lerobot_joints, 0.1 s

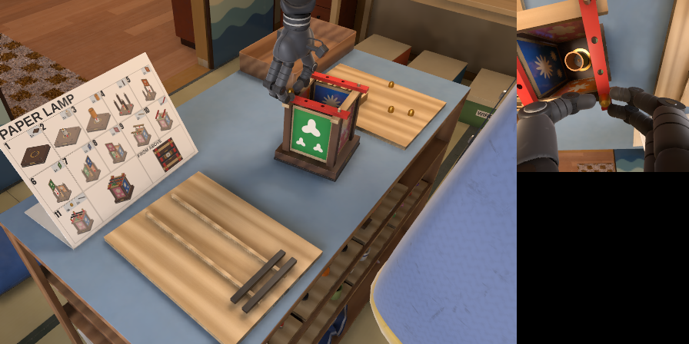R joints 97 37 -117 105 -66 -1 56, 734 -207 206, 1 0 -100, -18 98 0, 19, tips 0 -22 159, 15 19 160, -15 18 160. Torso joints 914. Base. Camera 29 404 797, 60 -43 -68, -58 -81 0
{"j1.pos": 96.8, "j2.pos": 37.2, "j3.pos": -117.0, "j4.pos": 105.0, "j5.pos": -66.1, "j6.pos": -1.3, "j7.pos": 55.8, "grip.pos": 12, "thumb_x.pos": 0.0, "thumb_y.pos": -22.3, "thumb_z.pos": 158.8, "index_x.pos": 15.2, "index_y.pos": 19.2, "index_z.pos": 159.8, "middle_x.pos": -15.2, "middle_y.pos": 18.3, "middle_z.pos": 160.2, "t1.pos": 914.4, "forward.pos": 0.0, "left.pos": 0.0, "turn_left.pos": 0.0}

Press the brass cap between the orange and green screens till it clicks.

{"j1.pos": 96.8, "j2.pos": 37.2, "j3.pos": -117.0, "j4.pos": 105.0, "j5.pos": -66.1, "j6.pos": -1.3, "j7.pos": 55.8, "grip.pos": 14, "thumb_x.pos": 0.0, "thumb_y.pos": -22.9, "thumb_z.pos": 158.8, "index_x.pos": 15.2, "index_y.pos": 21.7, "index_z.pos": 159.8, "middle_x.pos": -15.2, "middle_y.pos": 21.7, "middle_z.pos": 160.2, "t1.pos": 914.4, "forward.pos": 0.0, "left.pos": 0.0, "turn_left.pos": 0.0}
